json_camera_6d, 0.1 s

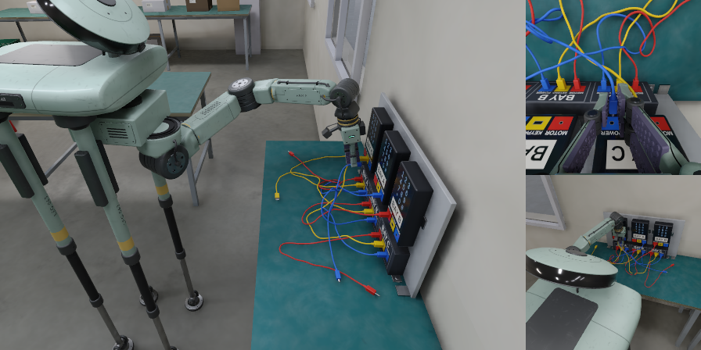R 305 -47 1101, 26 78 57, 4 -59 80, 11. Base. Camera 777, -2 -80 -59
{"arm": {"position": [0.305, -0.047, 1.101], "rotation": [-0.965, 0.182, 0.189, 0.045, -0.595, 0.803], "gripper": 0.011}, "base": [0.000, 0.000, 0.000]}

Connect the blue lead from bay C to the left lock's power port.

{"arm": {"position": [0.308, -0.048, 1.101], "rotation": [-0.967, 0.183, 0.178, 0.036, -0.594, 0.804], "gripper": 0.000}, "base": [0.000, 0.000, 0.000]}
